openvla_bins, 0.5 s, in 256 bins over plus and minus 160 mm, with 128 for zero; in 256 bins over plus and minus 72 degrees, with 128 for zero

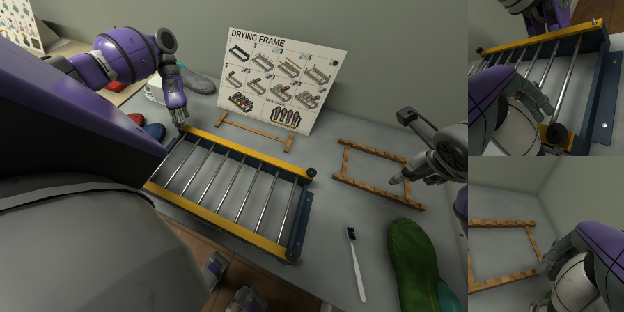R 381 48 380, -1 53 85, 95 -27 18, 33, tips 15 23 124, 24 71 126, 6 71 125, -10 40 66. L -193 -131 599, 0 54 84, -30 -80 52, 42, tips 15 -18 124, 24 -76 126, 7 -75 126, -10 -40 66. Base. Head 40 57. Camera 540, 0 -54 -84

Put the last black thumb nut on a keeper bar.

128 128 128 128 128 128 87 128 128 128 128 128 128 128 128 128 128 128 128 176 99 112 123 123 96 112 128 128 128 128 128 128 128 128 128 128 128 128 128 128 128 128 128
